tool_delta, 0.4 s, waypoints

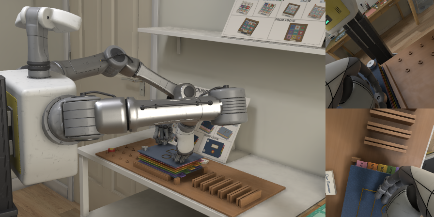R 78 577 1594, -31 44 84, 15 90 -41, 39, tips 14 23 134, 25 78 136, 6 78 135, -11 79 131. L 23 613 1736, 1 100 0, 67 0 74, 9, tips 17 -33 122, 20 -67 123, 7 -48 68, -11 -46 60. Base. Camera 697, 1 26 97, 100 -3 0

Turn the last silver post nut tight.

R500507503501500500511t500500500i500500500m501523501r500500500 L499501500500500543491t503472488i503526485m500500501r500500500 B500500500
